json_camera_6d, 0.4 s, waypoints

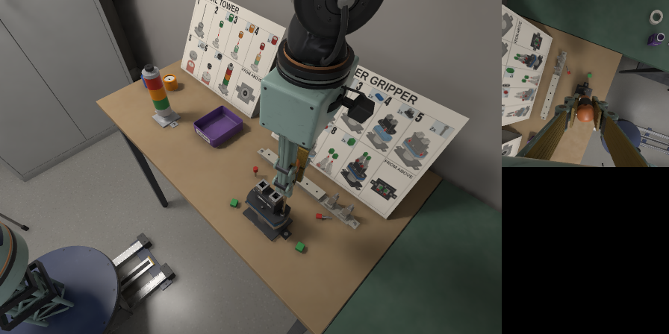R 76 21 539, 0 60 80, -57 65 -50, 31. Base. Camera 687, -1 -60 -80
{"arm": {"position": [0.076, 0.021, 0.539], "rotation": [0.820, 0.457, -0.344, -0.572, 0.653, -0.496], "gripper": 0.031}, "base": [0.000, 0.000, 0.000]}

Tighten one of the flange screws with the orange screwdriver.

{"arm": {"position": [0.074, 0.023, 0.539], "rotation": [0.253, 0.778, -0.575, -0.967, 0.204, -0.150], "gripper": 0.000}, "base": [0.000, 0.000, 0.000]}
